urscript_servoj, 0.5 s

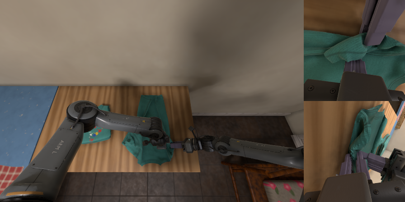R joints 55 60 -120 106 -2 18 -82, 270 -133 29, 0 84 -54, -39 50 77, 12. L joints 66 6 -112 97 -54 -26 84, 288 -76 20, 0 -22 -97, -100 0 0, 3. Torso joints 646. Base. Head 0 66. Camera 220 0 816, 41 0 -91, 0 -100 0
servoj([0.9518, 1.0392, -2.1011, 1.8566, -0.0288, 0.3110, -1.4354]) # right
rq_move(222) # right
servoj([1.1459, 0.1041, -1.9548, 1.6908, -0.9399, -0.4559, 1.4656]) # left
rq_move(247) # left
set_torso([0.646])
set_base([0.000, 0.000, 0.0000])
set_head([-0.0003, 1.1501])

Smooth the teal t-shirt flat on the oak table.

servoj([0.9749, 1.0681, -2.1058, 1.8816, -0.0545, 0.3027, -1.4395]) # right
rq_move(205) # right
servoj([1.1738, 0.1100, -1.9546, 1.7215, -0.9618, -0.4462, 1.4986]) # left
rq_move(242) # left
set_base([0.000, 0.000, 0.0001])
